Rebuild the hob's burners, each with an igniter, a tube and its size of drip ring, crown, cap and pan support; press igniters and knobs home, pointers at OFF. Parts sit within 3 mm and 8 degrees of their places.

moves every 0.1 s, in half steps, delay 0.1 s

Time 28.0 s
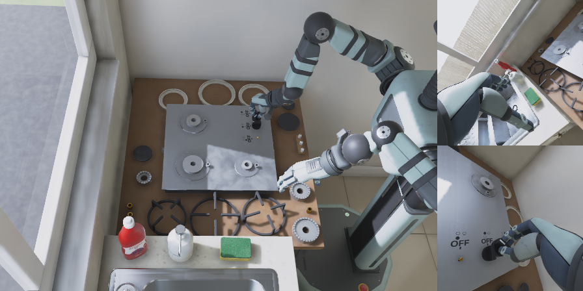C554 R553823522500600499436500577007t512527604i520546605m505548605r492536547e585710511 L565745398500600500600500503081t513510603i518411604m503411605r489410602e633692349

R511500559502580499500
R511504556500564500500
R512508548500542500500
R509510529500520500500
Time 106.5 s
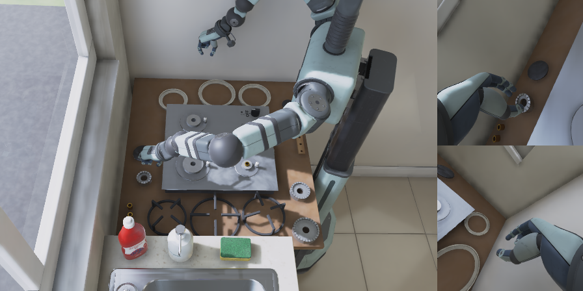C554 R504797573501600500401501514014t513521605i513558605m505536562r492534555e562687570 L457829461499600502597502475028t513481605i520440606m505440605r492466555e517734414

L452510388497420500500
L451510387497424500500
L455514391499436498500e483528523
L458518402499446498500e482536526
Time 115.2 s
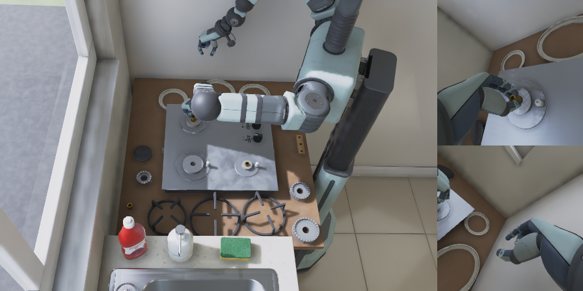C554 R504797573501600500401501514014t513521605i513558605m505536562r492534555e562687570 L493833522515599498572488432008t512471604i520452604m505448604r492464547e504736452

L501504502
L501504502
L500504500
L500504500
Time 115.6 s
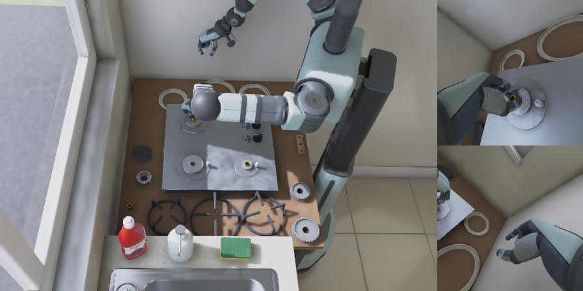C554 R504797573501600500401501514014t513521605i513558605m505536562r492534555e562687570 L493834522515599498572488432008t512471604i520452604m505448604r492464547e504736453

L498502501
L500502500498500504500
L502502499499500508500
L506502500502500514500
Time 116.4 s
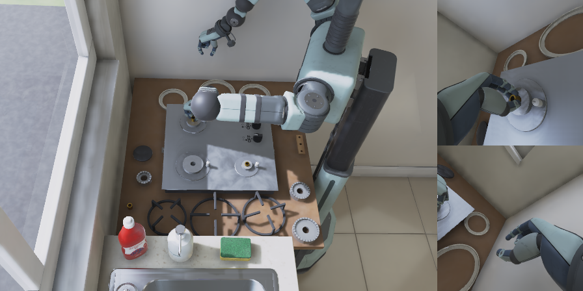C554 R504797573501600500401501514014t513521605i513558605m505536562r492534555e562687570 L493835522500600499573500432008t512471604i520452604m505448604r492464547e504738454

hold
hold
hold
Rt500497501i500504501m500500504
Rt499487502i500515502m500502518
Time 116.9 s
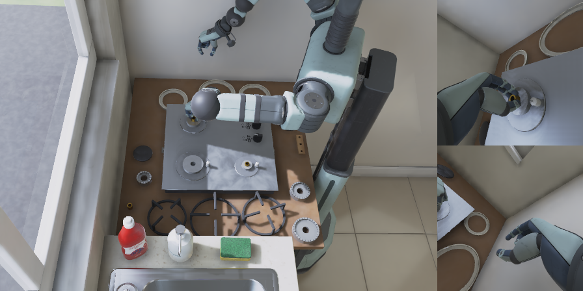C554 R504797573501600500401501514014t513521605i513558605m505536562r492534555e562687570 L494836522496600499573502432008t512471604i520452604m505448604r492464547e504739455

Rt500476501i503523501m499519536
Rt500473498i506525498m498547539 Li499504499
Rt500479497i505518497m500547526
Ri505509497m502538508
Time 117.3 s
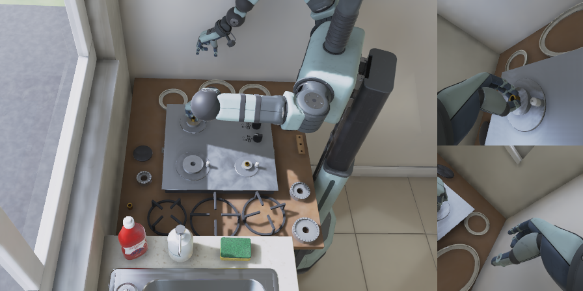C554 R504797573501600500401501514052t513501606i515580607m503551597r492534555e562687570 L494836522496600499573502432008t512471604i520452604m505448604r492464547e504739455

Rm502518500
hold
hold
R517516504500504500500t500505501i500497501m500499500 L503500500t500486495m500510495
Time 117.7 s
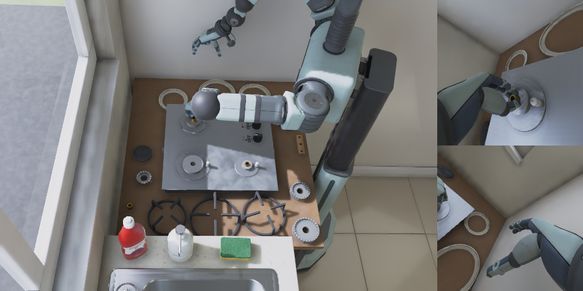C554 R504797573501600500401501514081t512490603i520588604m505589605r492534555e562687570 L494836522496600499573502432008t512471604i520452605m505448604r492464547e504739455

R536538509500510497500t500509502i500491502m500495500 Lt500494498i500502499m500504498
R555562516499520496500t500512501i500488501m500492500 Lt500501500i500499500m499500500
R569576520498528494500t500512501i500487501m500490500 Lm500499500
R578586520497536490500t500511500i500489500m500489500 Li500499500
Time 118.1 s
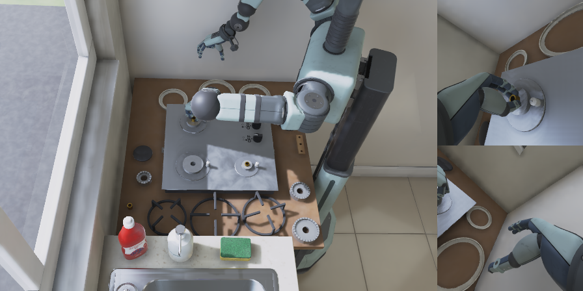C554 R510804575502600499402502521074t513497605i520581606m505585605r492534555e559690570 L494836522496600499573502432010t512472604i520451605m505447604r492464547e504739455

R581590521495542488500t500510500i500489500m500489500 L502494499t500501500i500499500m500499500
R583592521497544490500t500510500i500489500m500488500 L502486499t500502500i500497500m500498500
R585592522497542490500t500511500i500489500m500488500 L502476499t500506500i500492500m500494500r500501502
R579588522495538491500t500510500i500489500m500488500 L503472500t500506500r500501504
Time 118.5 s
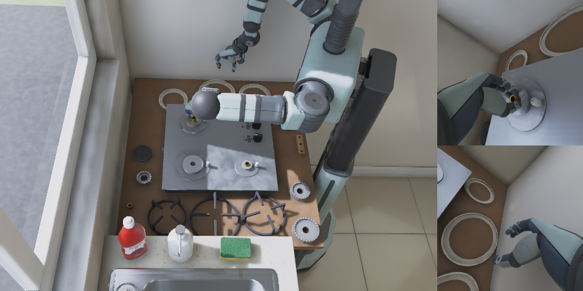C554 R527824580509599495413510548048t513510605i520567606m505572606r492534555e548704571 L494835522496600499573502432014t512473604i520449605m505445605r492464547e504738455

R572582520495532494500t500510500i500489500m500489500 L503472500r500501504
R554566514497520497500t500510500i500494500m500489500 L503482500m501500500r500501505
R535548510499510498500t500504500i500495500m500494500 Lr500501504
R517530504t500505500m500494500 Lr500501504
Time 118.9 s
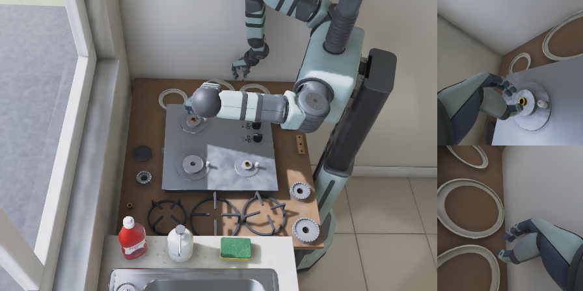C554 R542841584512599489427516566023t512521605i520555606m505558606r492534555e542722574 L494830522496600499573502432025t512479604i520442605m505440605r492465551e504734454

R506516500t501506498i499495499m500496499
R502508499t500502500i500499500m500498500
R502504499t500501500
Ri500502500
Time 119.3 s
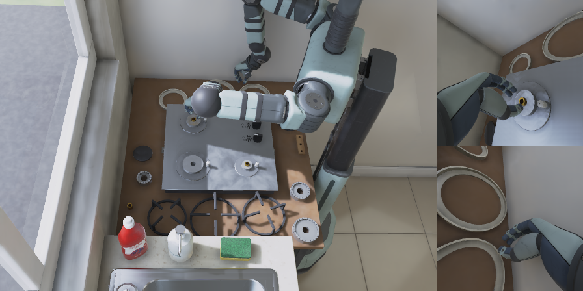C554 R544846585512599489428516567012t513527604i520551605m505552605r492534555e541728575 L494830522496600499573502432025t512479604i520442605m506441605r492466555e504734454

hold
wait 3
R500498497
hold
hold
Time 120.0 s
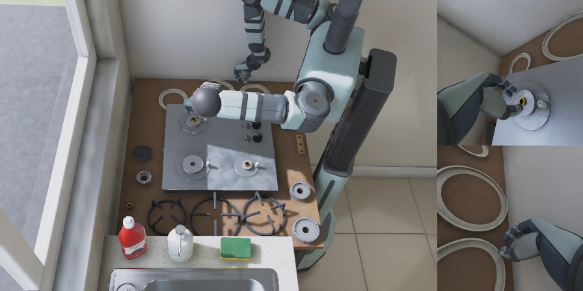C554 R544846584512599489428516567014t513526605i520553605m505553606r492534555e541728575 L494830522496600499573502432025t512479604i520442605m506441605r492466555e504734454

hold
R505500493
R508502488
R510504487
R510508487
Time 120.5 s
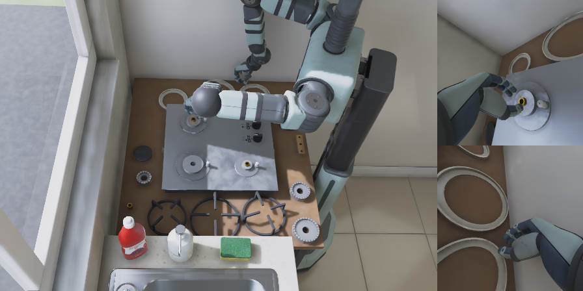C554 R544846583512599489428516567014t513526605i520553605m505553606r492534555e540728574 L494830522496600499573502432025t512479604i520442605m506441605r492466555e504734454

R508514491
R503520495
R502520499
R502516499
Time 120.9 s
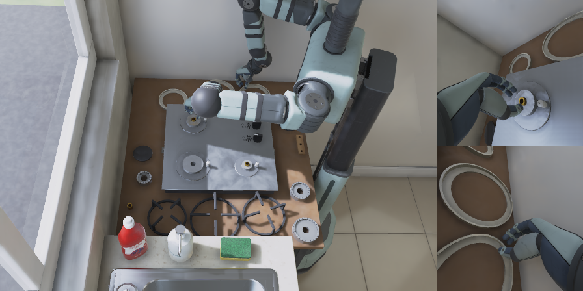C554 R545849581512599489428516567014t513526605i520553605m505553606r492534555e539732572 L494830522496600499573502432025t512479604i520442605m506441605r492466555e504734454

hold
R502502499
hold
hold
Rt500505500i500498501m500497500
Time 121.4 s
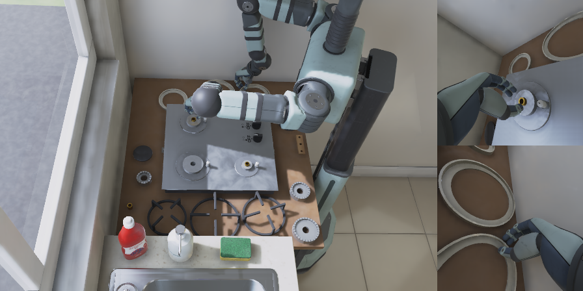C554 R545851581512599489427516567014t513526605i520552605m505552605r492534555e539734572 L494830522496600499573502432025t512479604i520442605m506441605r492466555e504734454

R503500500t500506500i500496501m500495500
Rt500506500i500496500
Rt500506500i500494500m500495500
Rt500506500i500493500m500495500
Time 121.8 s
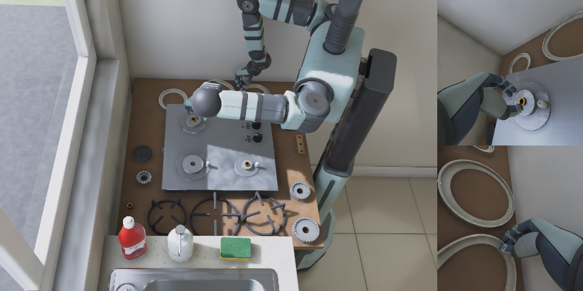C554 R545851582512599489427516567004t513532605i520549606m505548605r492534555e539734573 L494830522496600499573502432025t512479604i520442605m506441605r492466555e504734454

Rm500495500
R503500497t501510496i499495498m500496498
Rt503528485i497488493m499488492r500500498
Rt507542470i495481488m498481486
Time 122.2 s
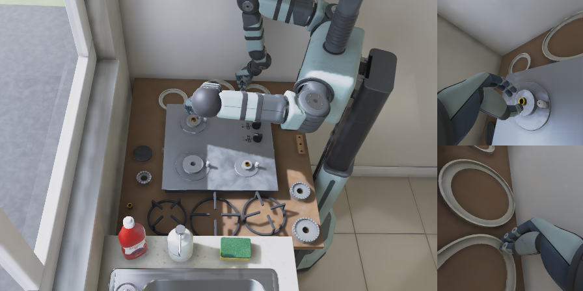C554 R545851581512599489427516567000t513533605i520544606m505545606r492534555e539734573 L494830522496600499573502432025t512479604i520442605m506441605r492466555e504734454

Rt508543466i495479486m498479485r500500497
Rt508542467i495478487
Rr500500498
Rr500500498
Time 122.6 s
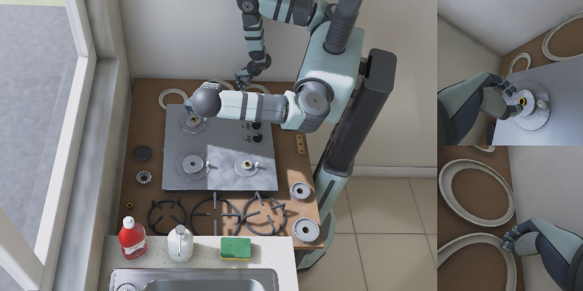C554 R545851581512599489427516567000t513536604i520544605m505545605r492534552e539734573 L494830522496600499573502432025t512479604i520442605m506441605r492466555e504734454

Rm498478485r500500498
hold
Rt507541468r500500498
R502496499
R503482500
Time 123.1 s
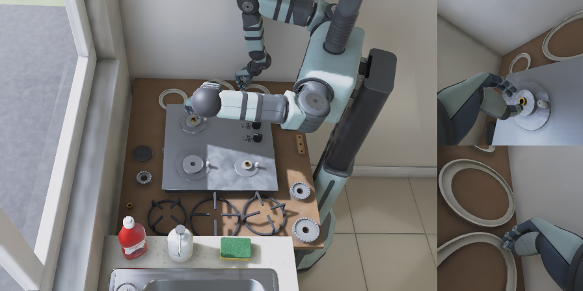C554 R545851581512599489427516567000t513536604i519545605m505545605r492534550e539734573 L494830522496600499573502432025t512479604i520442605m506441605r492466555e504734454

R503464500r500501498
R502454499
R502456499
R502472499
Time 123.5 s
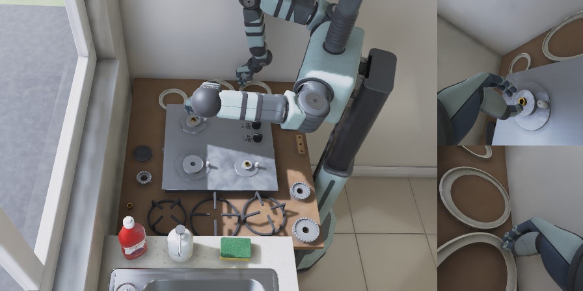C554 R545845581512599489427516567000t513536604i519545605m505545605r492535548e540728572 L494830522496600499573502432025t512479604i520442605m506441605r492466555e504734454

Rr499501499
hold
R501500502
hold
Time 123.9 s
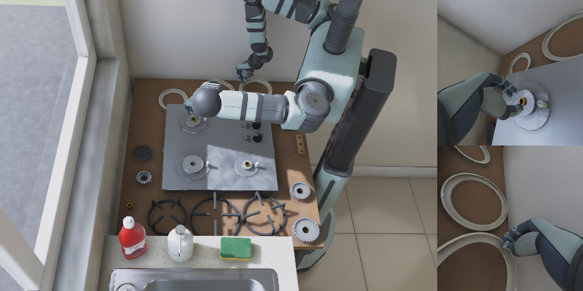C554 R545842581512599489428516567000t513536604i519545605m505545605r491535547e541724572 L494830522496600499573502432025t512479604i520442605m506441605r492466555e504734454

R503496500
R502480499
R502460499
R502442499
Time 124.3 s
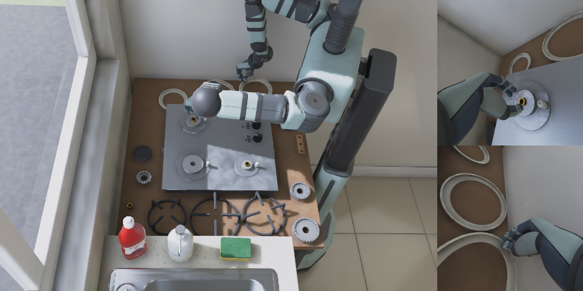C554 R545840581512599489428516567000t513536604i519545605m505545605r491536547e541722572 L494830522496600499573502432025t512479604i520442605m506441605r492466555e504734454

R503434500
R503440500
R502452499
R502472499
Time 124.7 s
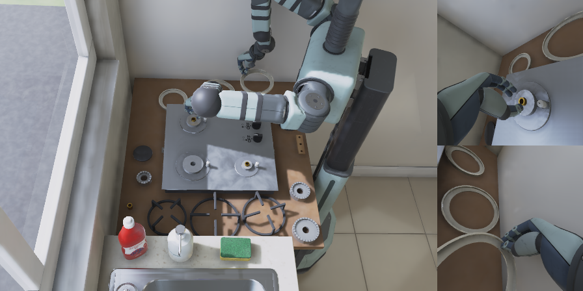C554 R545828581512599489428516567000t513536604i519545605m505545605r491536547e546709572 L494830522496600499573502432025t512479604i520442605m506441605r492466555e504734454

hold
hold
hold
hold
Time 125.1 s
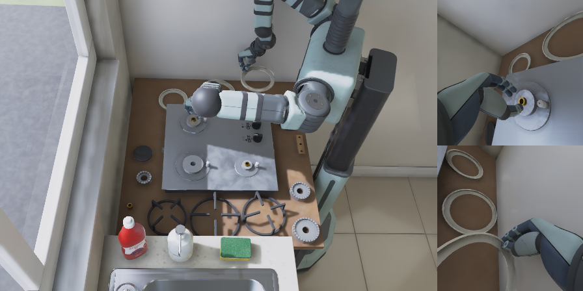C554 R545824581512599489428516567000t513536604i519545605m505545605r491536547e548705571 L494830522496600499573502432025t512479604i520442605m506441605r492466555e504734454

B500500501
B500500509
B499501525
R502498499 B499501542
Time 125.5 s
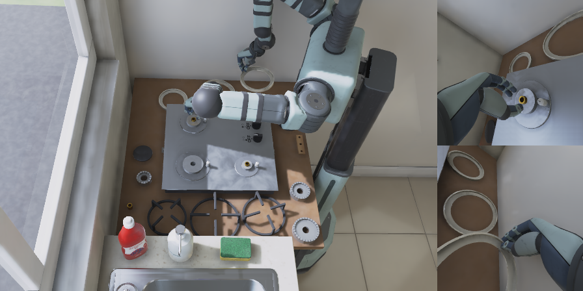C554 R544824580512599489426516566000t513536604i519545605m505545605r491536547e547705571 L494830520496600499574502433025t512479604i520442605m506441605r492466555e505734453

B499501556
B499501564
B499502567
B499502564
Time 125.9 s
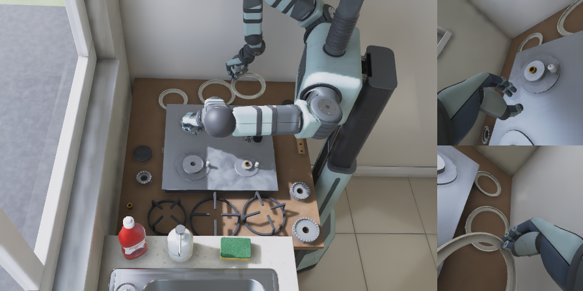C554 R531824567514599491416516552000t513536604i519545605m505545605r491536547e538705560 L492830499496600498585502447025t512479604i520442605m506441605r492466555e513734437

B499501556
B499501544
B499501528
hold
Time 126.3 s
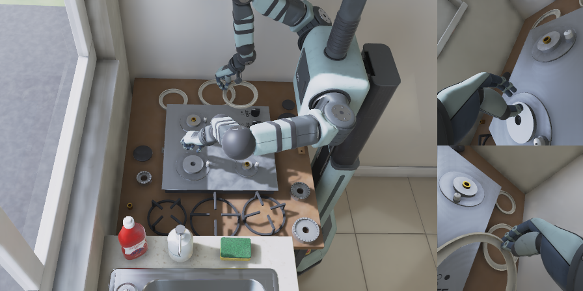C554 R522824553515599493409516539000t513536604i519545605m505545605r491536547e529705546 L494830480497600498592502460025t512479604i520442605m506441605r492466555e526734421

hold
hold
hold
hold
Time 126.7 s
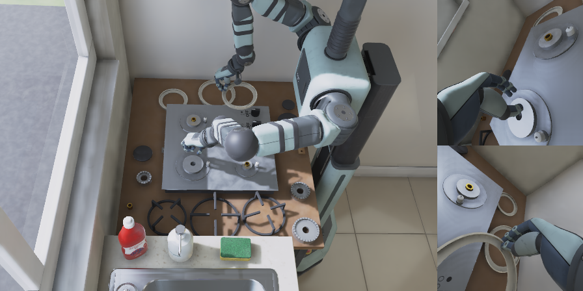C554 R522824552515599493409516538000t513536604i519545605m505545605r491536547e528705544 L494830479497600498592502461025t512479604i520442605m506441605r492466555e527734419

hold
R476494499500494500500
R445492500500484503500
R413494493501468504500
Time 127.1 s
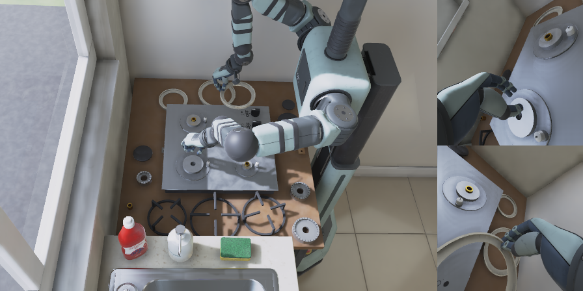C554 R518824552515599494408516535000t513536604i519545605m505545605r491536547e528704546 L494830479497600498592502461025t512479604i520442605m506441605r492466555e527734419

R392496484501454507500
R388496464499444508500
R394496443499438508500
R409496417499434508500
